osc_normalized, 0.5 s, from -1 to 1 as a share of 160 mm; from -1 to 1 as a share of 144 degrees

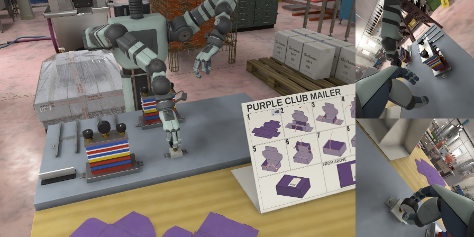R 671 -3 55, 0 0 -100, 100 -1 0, 30, tips 13 18 105, 20 61 106, 5 61 105, -8 34 55. L 441 192 201, 0 0 -100, -42 91 0, 40, tips 13 -13 105, 20 -65 105, 6 -66 105, -8 -34 55. Base. Camera 1526 -210 648, -84 22 -49, 28 96 -4

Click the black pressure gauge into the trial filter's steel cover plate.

[0.000, 0.000, 0.000, 0.000, 0.000, 0.000, 0.97, 0.001, 0.033, 0.000, 0.000, -0.036, -0.005, 0.000, -0.040, 0.000, 0.000, 0.000, 0.000, 0.000, 0.000, 0.000, 0.000, 0.000, 0.000, 0.02, 0.000, 0.000, 0.000, 0.000, 0.000, 0.000, 0.000, 0.000, 0.000, 0.000, 0.000, 0.000, 0.000, 0.000, 0.000]
